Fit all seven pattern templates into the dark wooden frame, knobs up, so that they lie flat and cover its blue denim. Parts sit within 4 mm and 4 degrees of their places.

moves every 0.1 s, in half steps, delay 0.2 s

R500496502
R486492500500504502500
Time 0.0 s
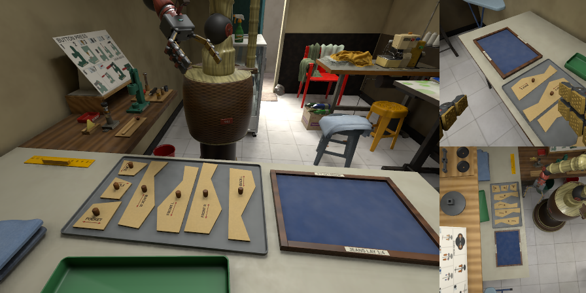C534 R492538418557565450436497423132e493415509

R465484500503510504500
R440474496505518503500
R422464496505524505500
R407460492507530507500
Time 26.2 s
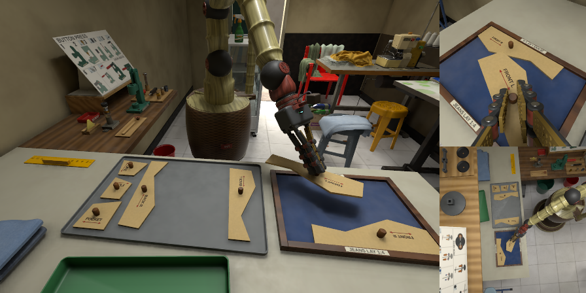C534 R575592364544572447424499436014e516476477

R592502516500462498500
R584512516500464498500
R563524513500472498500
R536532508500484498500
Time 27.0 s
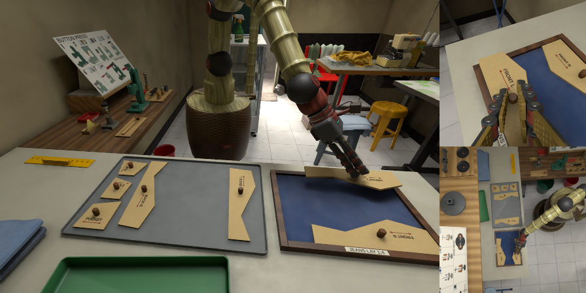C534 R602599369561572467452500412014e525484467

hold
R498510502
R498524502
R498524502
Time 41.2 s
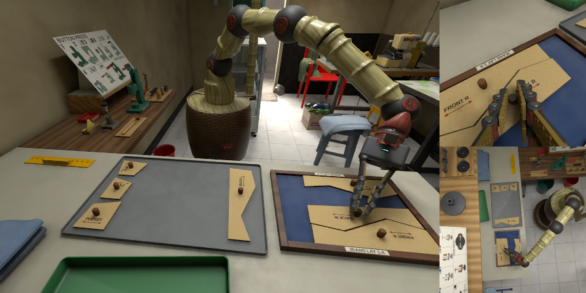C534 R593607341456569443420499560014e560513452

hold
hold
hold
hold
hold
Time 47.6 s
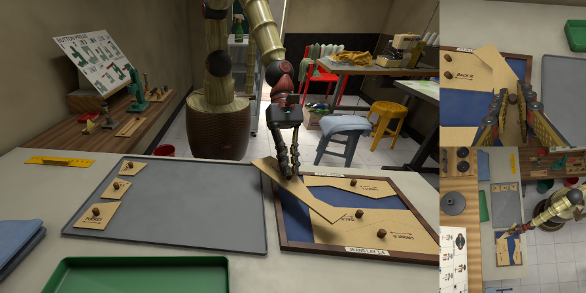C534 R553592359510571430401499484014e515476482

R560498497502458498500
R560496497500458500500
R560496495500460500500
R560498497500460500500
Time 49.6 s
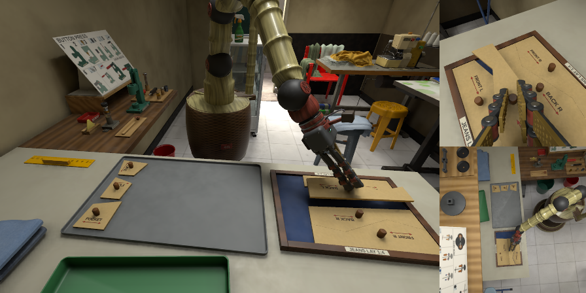C534 R592600356558572462446499416014e523484459

R498506502
R498510502
R498516502
R496514501
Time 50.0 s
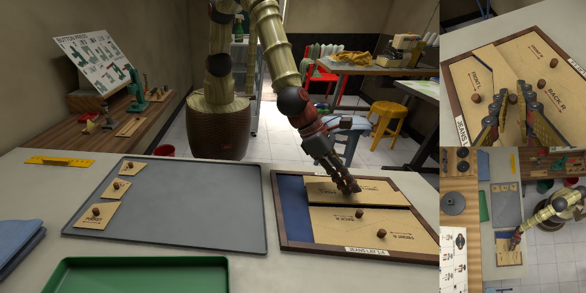C534 R592604356558572462446499416014e523486458

R496508503
hold
hold
hold
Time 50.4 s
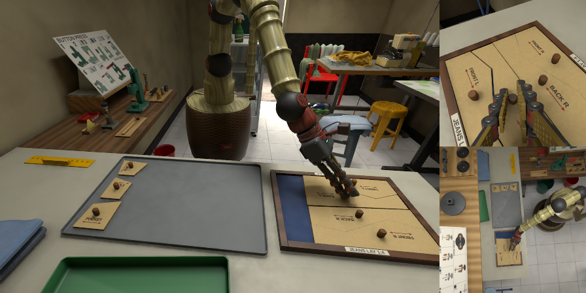C534 R592607356558572462446499416014e523488457

hold
R502498500
R504498499
R504500499
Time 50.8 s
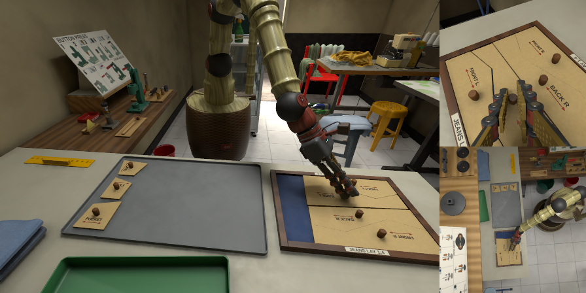C534 R592607356558572462446499416014e523488457

R500500502500500500513
R500498502
hold
hold
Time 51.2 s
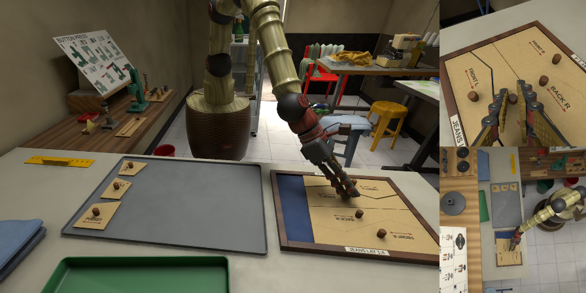C534 R593607356558572462446499416014e524488457

hold
hold
hold
hold
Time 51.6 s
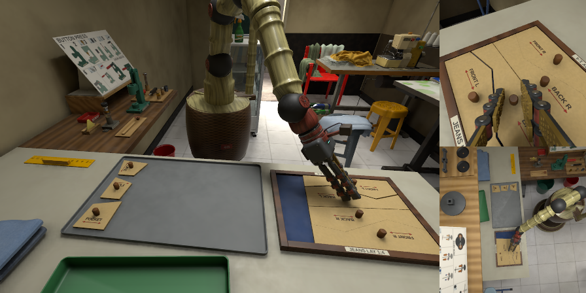C534 R593608356558572462446499416027e524488457

R496474503
R494452501500500500509
R476432502500504500500
R452436504500508500500
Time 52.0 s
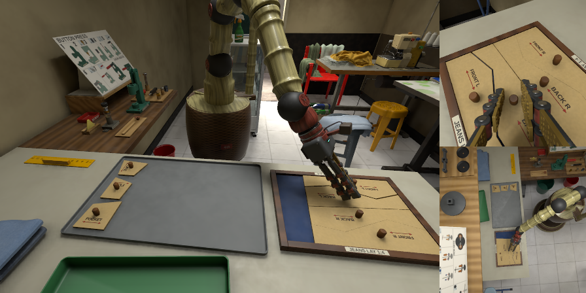C534 R592602356558572462446499416027e523486458

R420452506500514498500
R397476506500518498500
R386494508502520500500
R385498506500520500500
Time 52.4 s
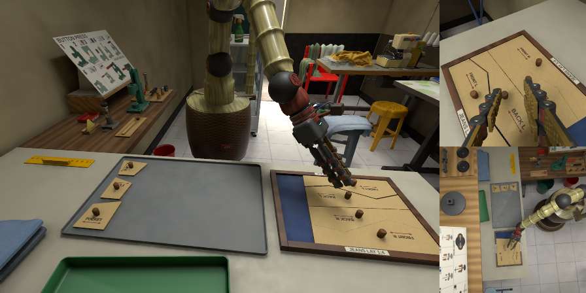C534 R576594357555571456437500422036e517478465

R383500507500522500500
R383502507500522502500
R383498507500522502500
R383498507500522502500
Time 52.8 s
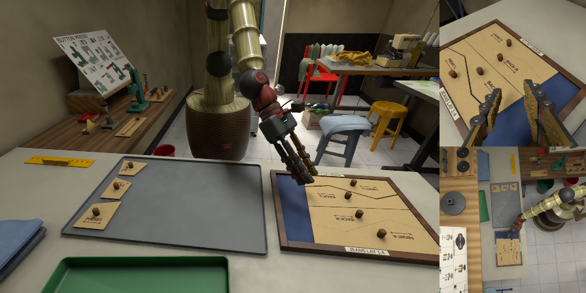C534 R553594359547571448427500432036e508476472

R383498507500522500500
R385498506500520500500
R383500507500520500500
R385498506500522502500
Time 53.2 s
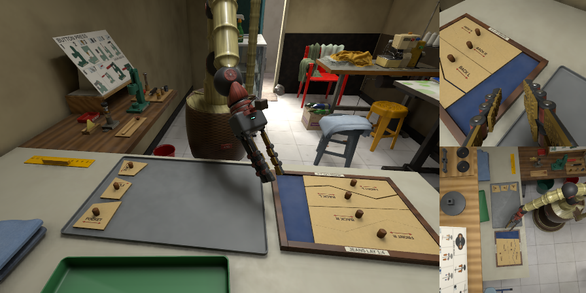C534 R533594360541571442418500442036e502474477

R385496506500522502500
R386498508500522502500
R383498507500522500500
R385498506500522500500
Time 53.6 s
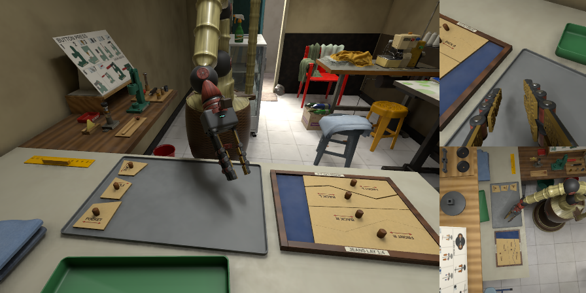C534 R507594361531571437410500456036e496474481

R386498508500522500500
R386498508500522502500
R386498508500522502500
R385498506500522502500
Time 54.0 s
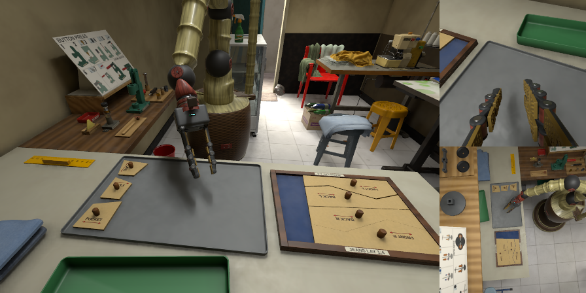C534 R483594363521571433405500470036e491473483

R386498508500522502500
R388496508500522502500
R388496508498522500500e467500488
R387496506498522500500
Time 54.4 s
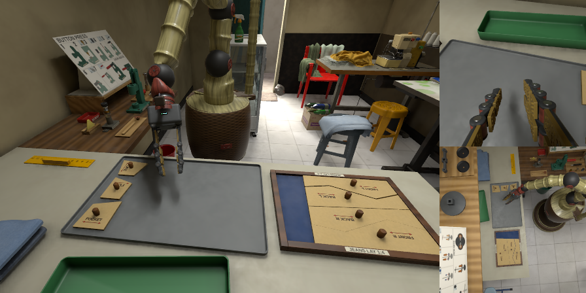C534 R463594364513571431402500482036e485474483

R385496506500522502500
R388500508500522502500
R392506509500522502500
R400518510498520502500
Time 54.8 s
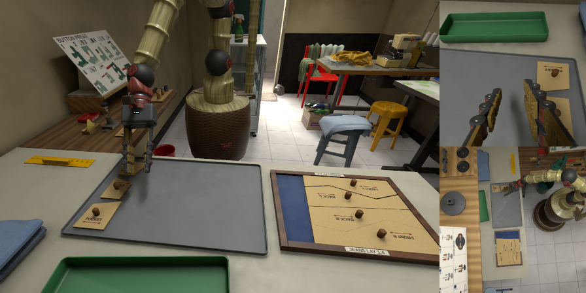C534 R437595366501571429400501499036e477474480

R428540507498514502500
R460558505500508502500
R488554502500504502500
R500538502
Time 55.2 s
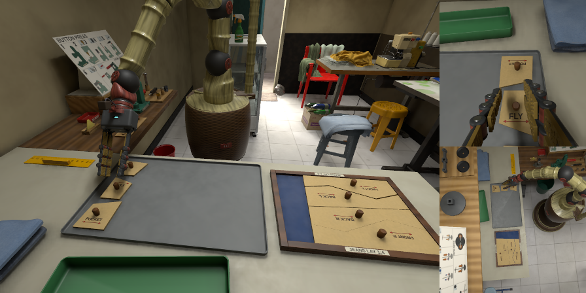C534 R424603367495571430400500507036e471480477

R504518501
hold
hold
hold
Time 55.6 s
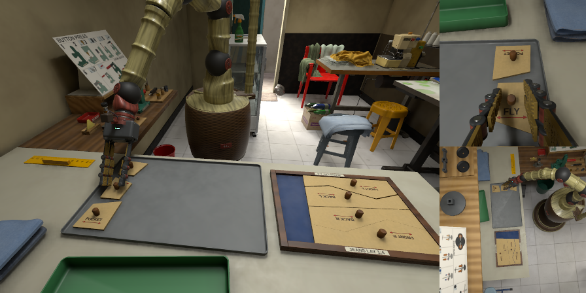C534 R424608367494571429400499508036e470484476

hold
hold
R503496504
R505496503
R505496503
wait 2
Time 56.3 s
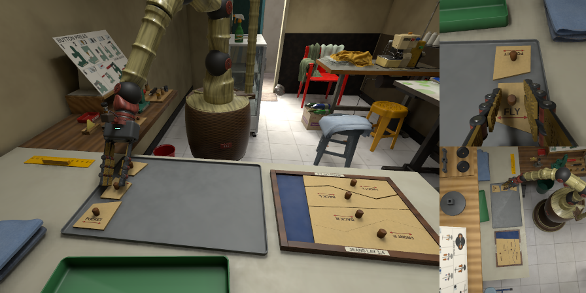C534 R425608367494571430400499508036e471484476

R503500504
R503502504500500500464
R503502504
hold
hold
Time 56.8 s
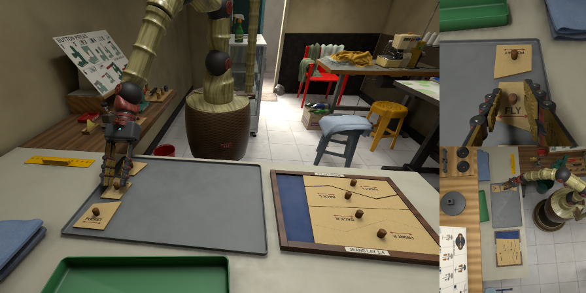C534 R425609367494571430400499508036e471485476

hold
hold
hold
hold
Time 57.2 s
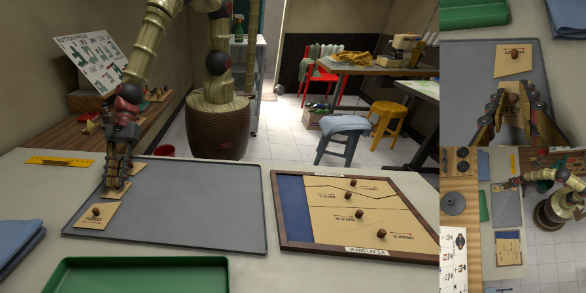C534 R425609367494571430400499508015e471485476

hold
hold
R500492502
R500476502
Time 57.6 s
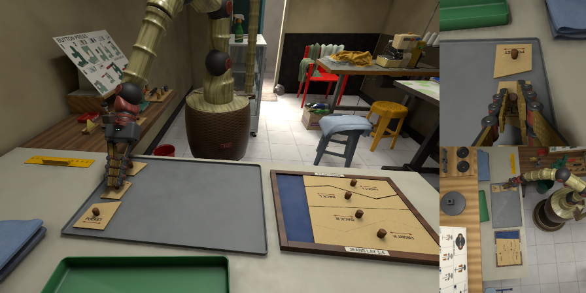C534 R425609367494571430400499508013e471485476

R504454501
R514430500
R530418497
R561430487
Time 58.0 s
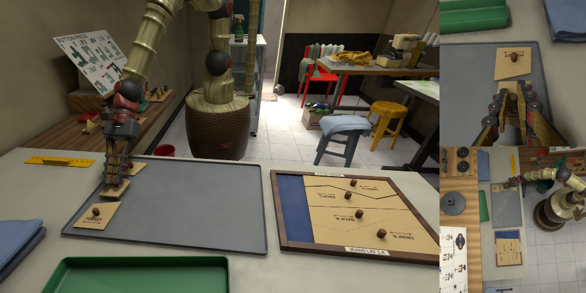C534 R425604367494571429400499508013e472480478

R592456480
R613480474
R615490473
R615494473
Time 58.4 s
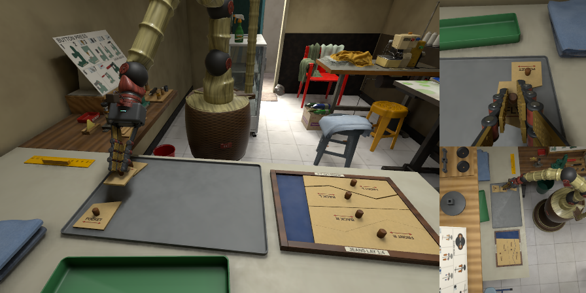C534 R442592363494571430400499508013e481473481

R615496475
R615494475
R615496475
R615498475
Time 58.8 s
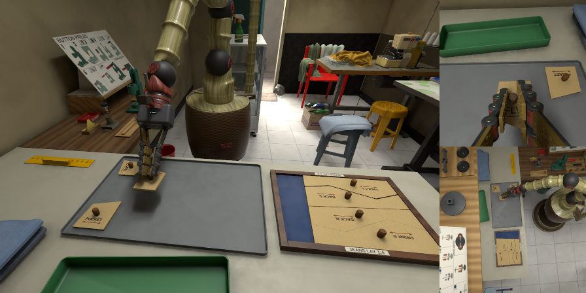C534 R462592358493571430400499508013e490474482

R615496473
R614496476
R613496474
R614496476
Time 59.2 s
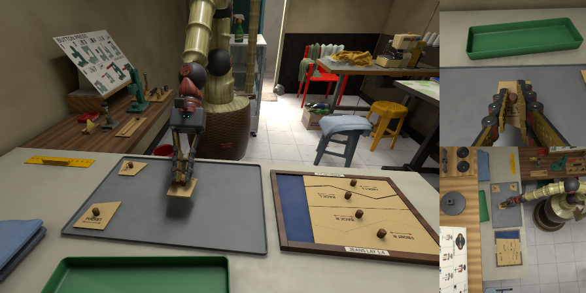C534 R485592352493571430400499508013e498477481

R615496473
R615496473
R613496474
R614496476
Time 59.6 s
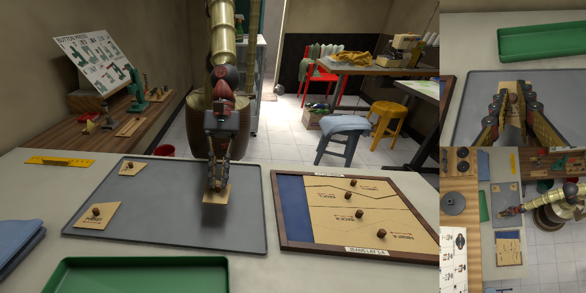C534 R508592346493571430400499508013e505480477

R612496476
R611496474
R611498474
R600508478
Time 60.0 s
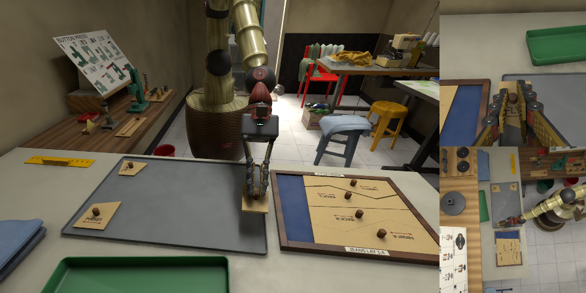C534 R531592340493571430400498508013e514482471

R584518481
R552528487
R528530495
R506520501
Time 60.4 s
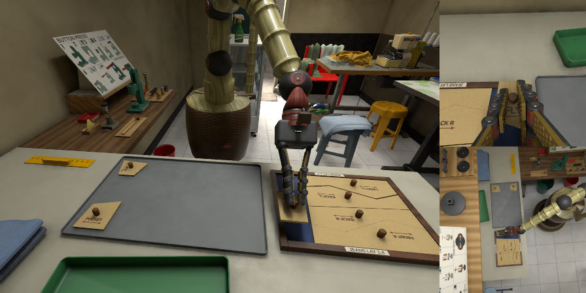C534 R551595335493571430400498508013e523487464

R500504502
hold
hold
hold
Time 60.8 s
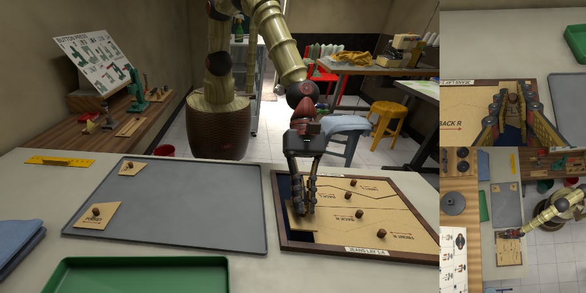C534 R553599335494571429400499508013e524490464

hold
R496496501
R492496501
hold
hold
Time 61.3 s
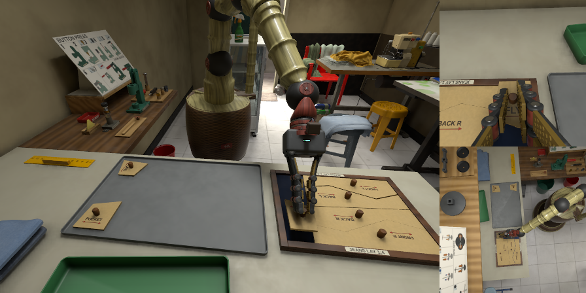C534 R553599335494571429400499508013e523490463

hold
R498510502
R498524502500498500500
R496524503
R496512503500498500500
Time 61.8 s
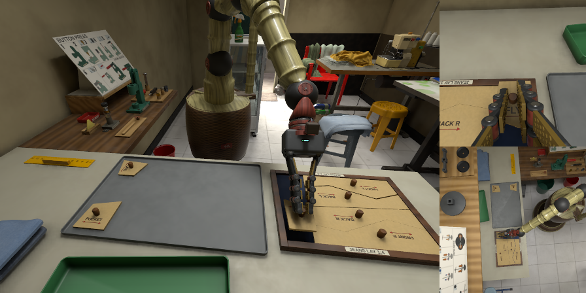C534 R552601335494571430400499507013e524491463

R498506502
R498512502
R498516502
R496516503
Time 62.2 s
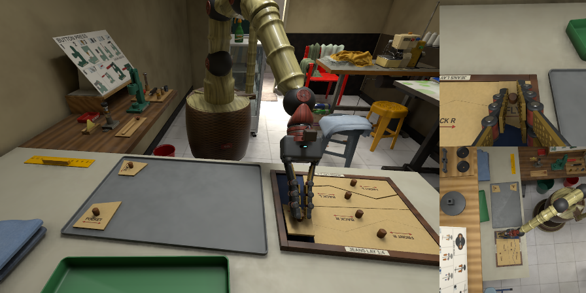C534 R552605335494571430400499506013e524493462

R496508503
hold
hold
R495498493
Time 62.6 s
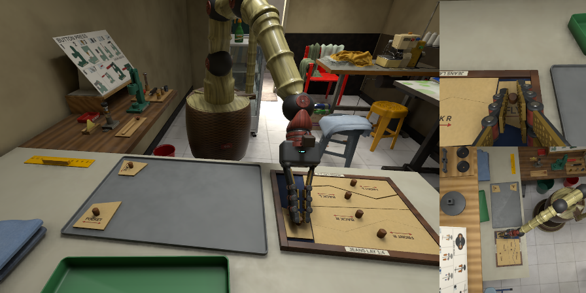C534 R552607335495571430400499506013e524495462

R491498483
R491500485
R493500495500500500513
hold
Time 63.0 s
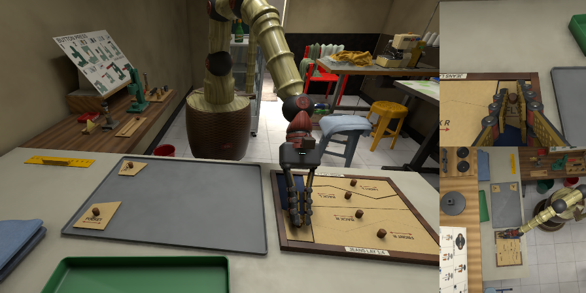C534 R552608332495571430400499506013e524495460

hold
hold
hold
R498496500
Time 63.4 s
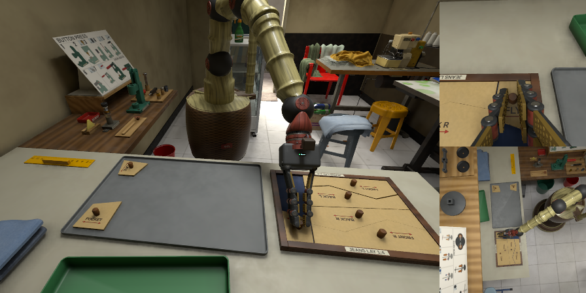C534 R551608332495571430400499507022e524496460

hold
hold
hold
hold
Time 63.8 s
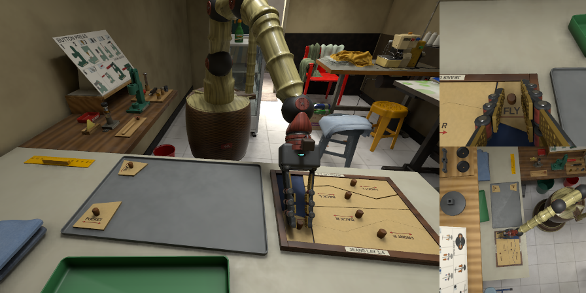C534 R552608332495571430400499507027e524496460

R496474503
R492450503500502500509
R472428503500508500500
R446432504500518500500
R413454503500528500500
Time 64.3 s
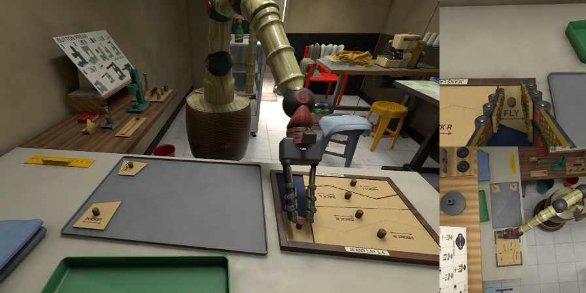C534 R550600333493571430400499509026e523490462

R391478505500536500500
R379496507500542500500e481510493
R377496508500544500500
R378500510500542500500
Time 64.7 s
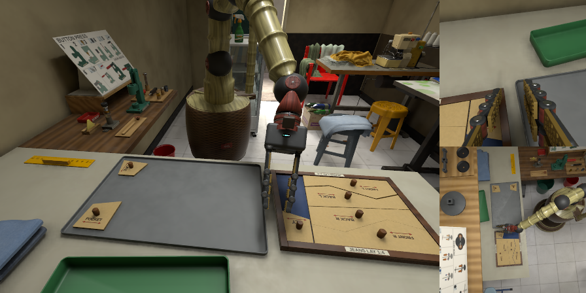C534 R530594333478571433405499531036e518487463

R377496508500542500500
R377498508500542500500
R377498508500544502500
R379498507498542502500
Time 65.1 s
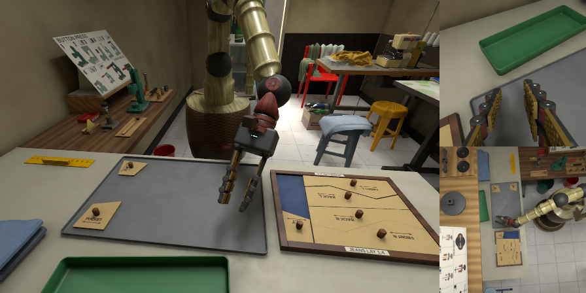C534 R503594335458571444420499559036e514487461

R380498509498542500500
R378496510498542500500
R378496510500542502500
R380498509500542502500
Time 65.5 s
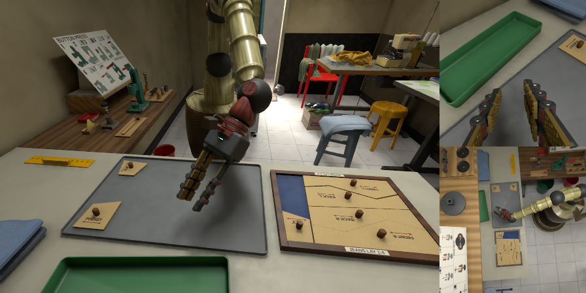C534 R479594337443571458440500580036e508489456

R382498509500542500500
R380498509498542500500
R380496509498542502500
R382496509500542502500
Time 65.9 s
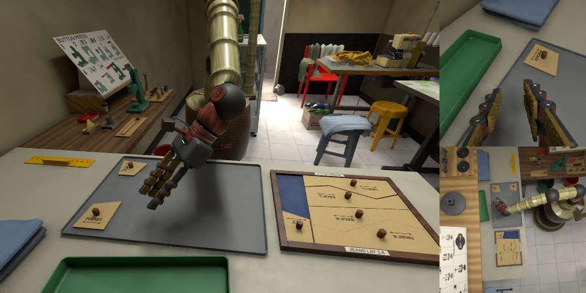C534 R455594339434571476466500594036e501493449

R384498508500542502500
R384506510498540502500
R392518511498538502500
R422538508500528502500
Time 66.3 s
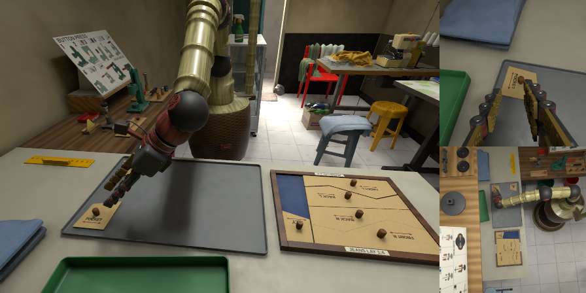C534 R434595340430571494490499600036e492500439

R456556506500516500500
R485556505
R497538505
R503518504498500502500
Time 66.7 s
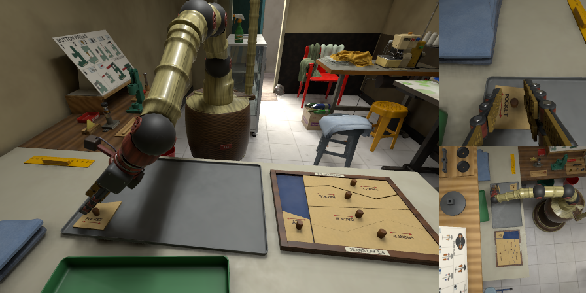C534 R422606341430571504505499600036e486510433

hold
hold
hold
hold
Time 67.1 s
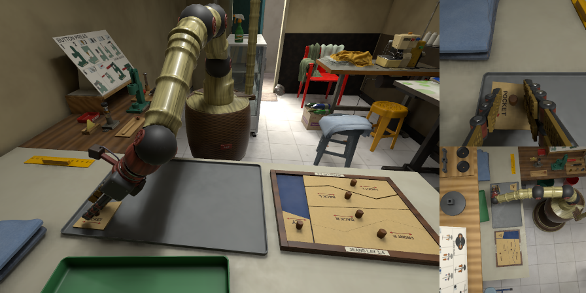C534 R422608341429570504505500600036e486511432

hold
hold
R504494501
R505494503
R505494503
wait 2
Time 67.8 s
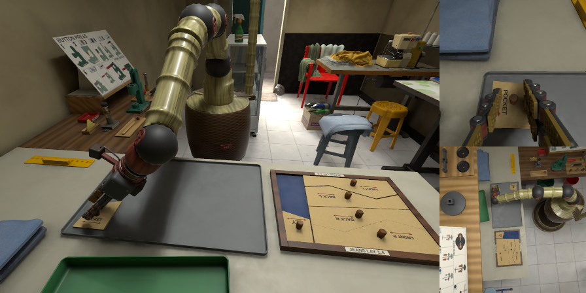C534 R423608341429570504505500600036e487511432

hold
R501500504
R499502506500500500464
Re502528498
hold
R502496502
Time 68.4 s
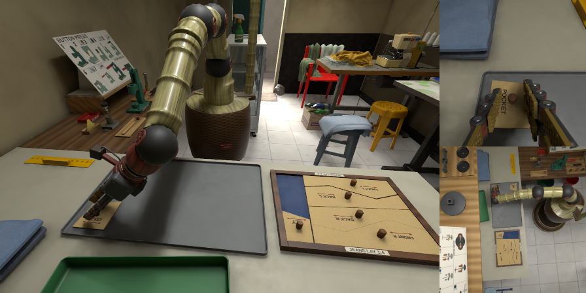C534 R423609342429570504505499600036e487512432

hold
hold
hold
hold
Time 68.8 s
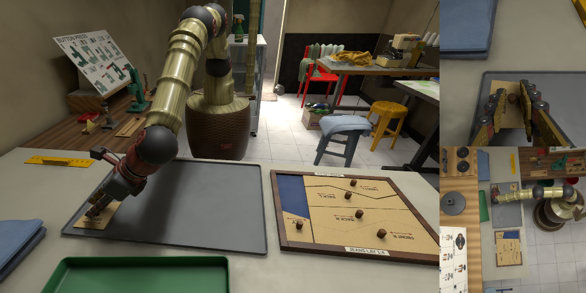C534 R423609342429570504505499600015e487512432

hold
hold
R500492502
R500474502
